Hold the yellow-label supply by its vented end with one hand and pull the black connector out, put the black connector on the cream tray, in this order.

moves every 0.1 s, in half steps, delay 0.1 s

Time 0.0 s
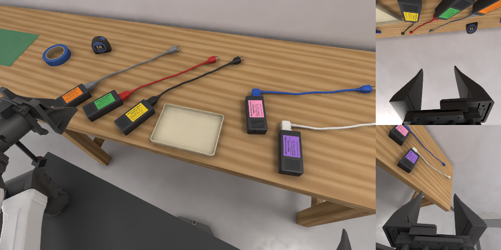C560 R573609251544540581576435491075 L412608329540523589408505540075

hold
R489500510498496498500 L502502502
R475502524495490497500 L507504503496502501500
R448506548491480495500 L513508506494504503500
R421512570487472494500 L521512509490506503500
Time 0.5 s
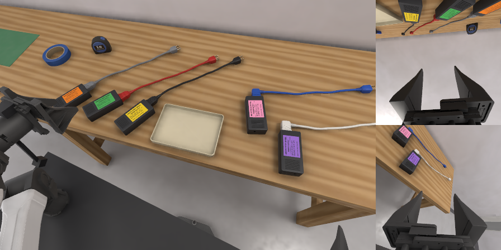C560 R571609254541540582575434495075 L413608330541524588409505541075

R401514587482464484500 L526514510489508506500
R394512594481460477487 L526516512489508506500
R394510594482458472500 L524518513489508506500
R394508590486458472500 L524518511489510506500
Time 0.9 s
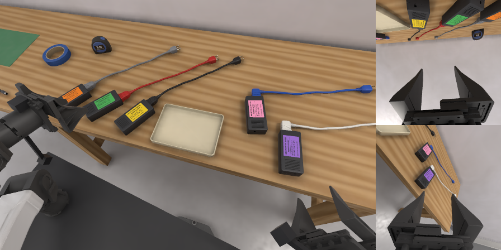C560 R552611271525547585566428520062 L418612331545532583411506546075

R394506592489458477500 L522520511489510508500
R394510594492460483500 L522520511489510508500
R396516594490462487500 L522520511489510510500
R396520592490464489500 L522522513489510510500
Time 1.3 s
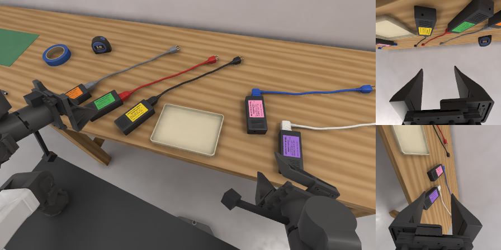C560 R533613289510550586549422539062 L422616333549541577414506551075

R396518592492466489500 L520524511489510510500
R394516590494464485500 L520524509489510510500
R393518588495462480500 L520524509490510512500
R393522588495460478500 L518526510490512512500
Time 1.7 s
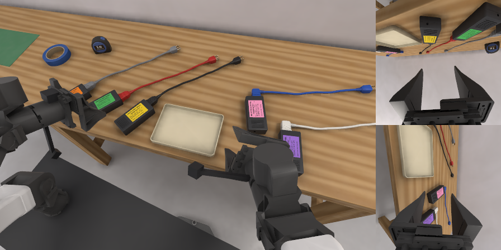C560 R514615307495553584532421552062 L426621334552550570418505557075

R394526590497460478500 L515528508492512511500
R392530590499460478500 L511528508492512511500
R393536588499460478500 L511528508492512513500
R395540586501460480500 L510528511492512513500
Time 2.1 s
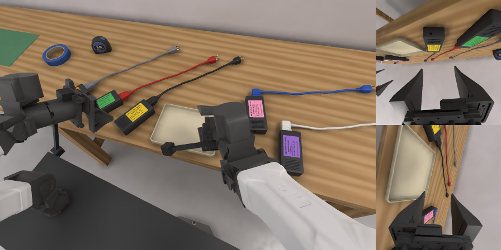C560 R495619325482555582507418557062 L429627335553559561423504563075

R399542585501462480500 L509528509492514513500
R401544583503462479500 L509530507492514513500
R406548576503464481500 L509528507494514513500
R414552565504466483500 L509524507494512513500
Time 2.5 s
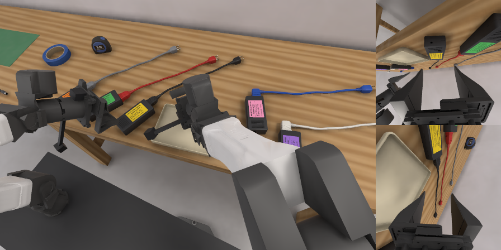C560 R476625342469555577482417552062 L431633335553567552429502570075

R432550548502474488500 L505518507495510511500
R452542533503480490500 L503512506497506507500
R472528516 L501508504
L501502504500502502500
